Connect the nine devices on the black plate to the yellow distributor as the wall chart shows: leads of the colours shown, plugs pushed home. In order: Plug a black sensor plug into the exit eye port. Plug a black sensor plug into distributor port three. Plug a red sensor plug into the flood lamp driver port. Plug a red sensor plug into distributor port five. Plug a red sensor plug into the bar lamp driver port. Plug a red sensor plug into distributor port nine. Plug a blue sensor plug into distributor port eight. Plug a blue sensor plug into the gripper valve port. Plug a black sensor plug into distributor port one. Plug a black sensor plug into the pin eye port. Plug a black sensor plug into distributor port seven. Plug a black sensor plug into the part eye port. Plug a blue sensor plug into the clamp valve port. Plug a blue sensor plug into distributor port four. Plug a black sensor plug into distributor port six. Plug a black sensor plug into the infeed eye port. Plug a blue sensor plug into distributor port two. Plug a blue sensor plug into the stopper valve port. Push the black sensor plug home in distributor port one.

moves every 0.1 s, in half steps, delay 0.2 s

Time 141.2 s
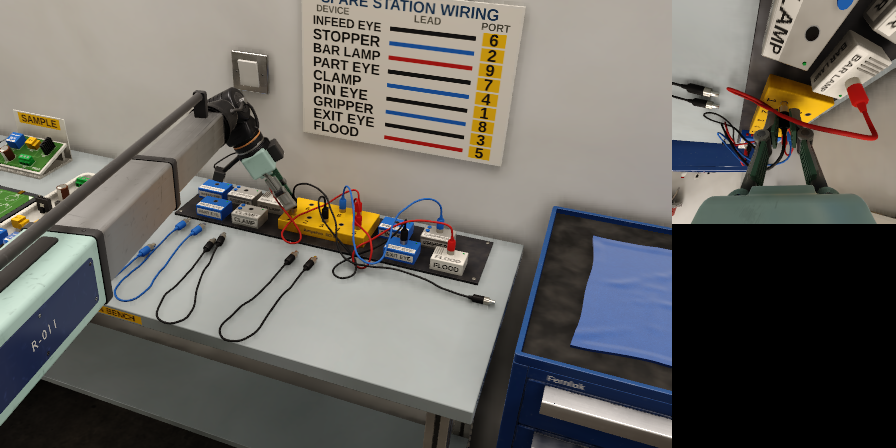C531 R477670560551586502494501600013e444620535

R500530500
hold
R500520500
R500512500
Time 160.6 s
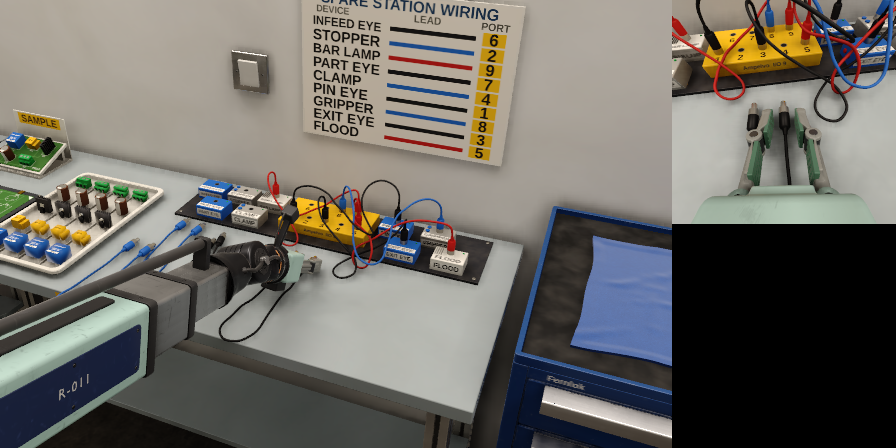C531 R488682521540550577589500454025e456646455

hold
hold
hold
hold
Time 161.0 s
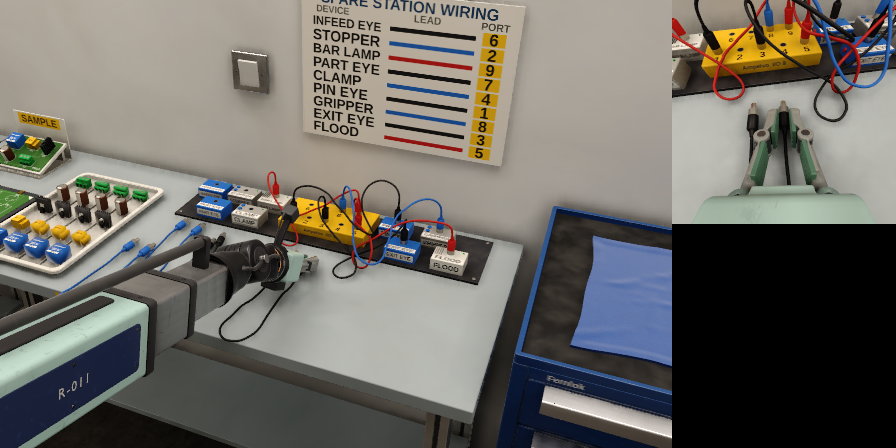C531 R488682521540550576588500453013e456646455

R500482500
R500460500501500502500
R500430500505506513500
R500408500509516527500
R500402500514530549500
R499406503521542569500
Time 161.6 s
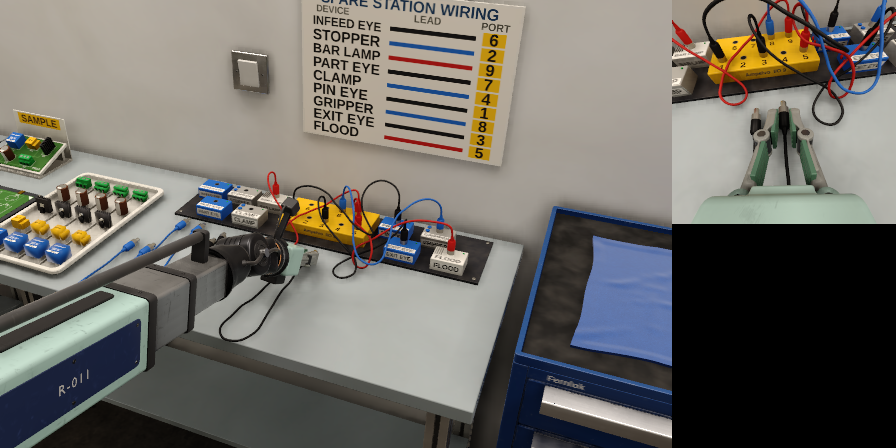C531 R488675521540551576588504452013e457638455

R499414507524552583500
R501420513525558589500
R503426526524562590500
R505432536523564588500
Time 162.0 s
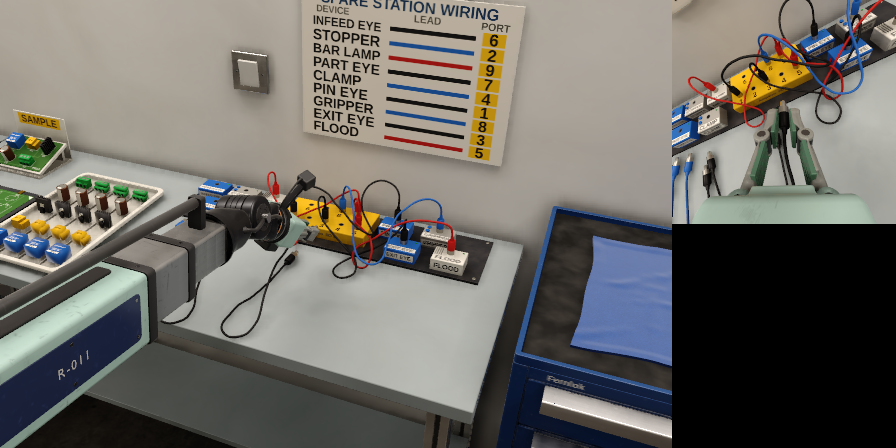C531 R488660521537557573567539436013e458623457

R508444551522566587500
R509454561521568585500
R512468569518572584500
R512478574517574582500
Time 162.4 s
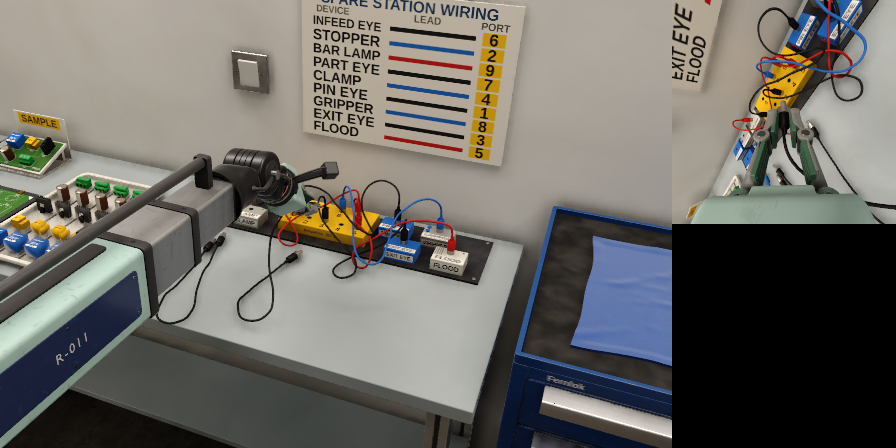C531 R489650527532565569515568429013e462611467

R514486577516576581500
R514492577513578580500
R513494580512580578500
R513498580511582576500
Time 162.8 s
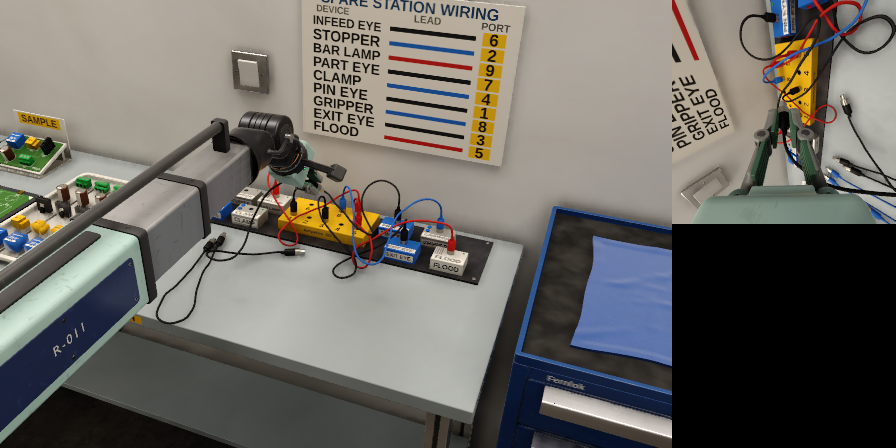C531 R491646539528572563456568441013e467605482

R513502580510584575500
R514510577509586573500
R512522574507588569500
R511536568505588566500
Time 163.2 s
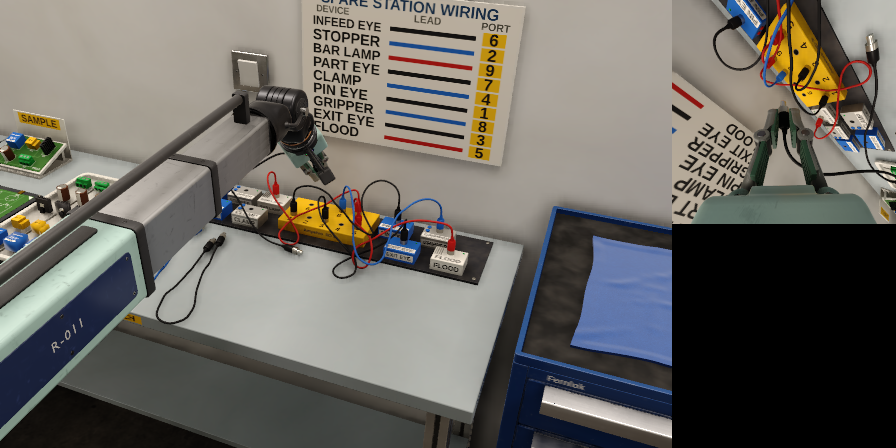C531 R493646552523579556413542476013e472602498

R508558560504582560500
R507574549503572549500
R504584532503550533500
R503580517501528518500
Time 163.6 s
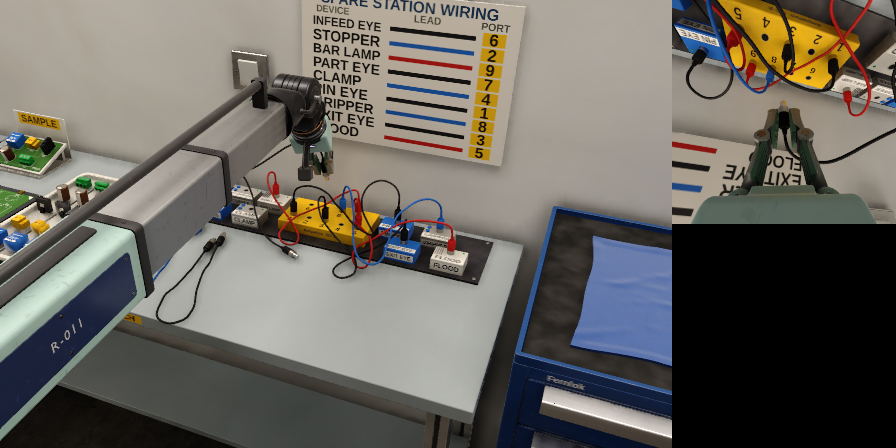C531 R495652562518585549403508521013e476606512

R501564506
R501542502
R500522500
R500510500
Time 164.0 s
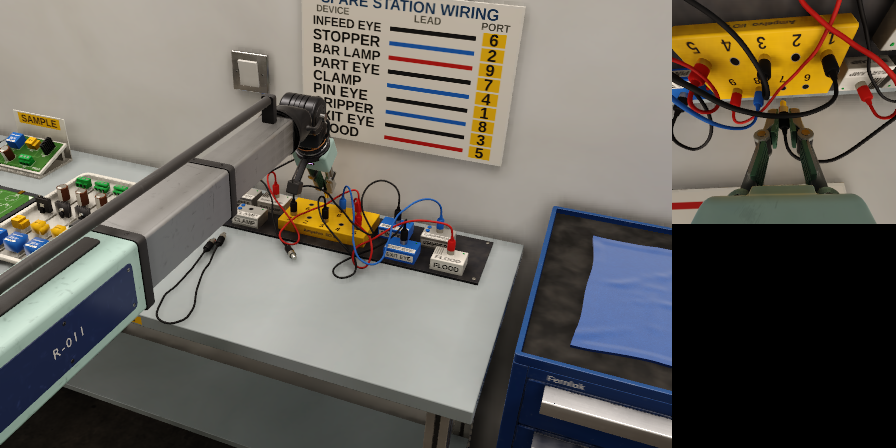C531 R496664565517587547407498538013e477615515

hold
hold
hold
hold
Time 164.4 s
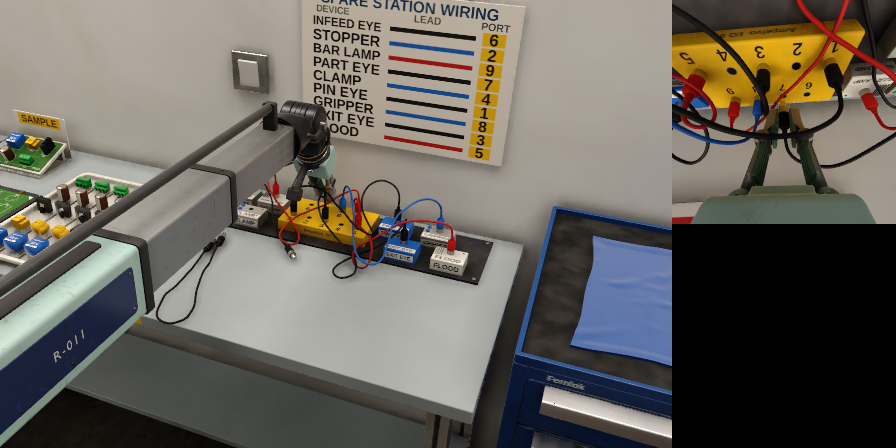C531 R496666565517587547407497538013e477616515

hold
hold
R500506500
R500512500
R500516500
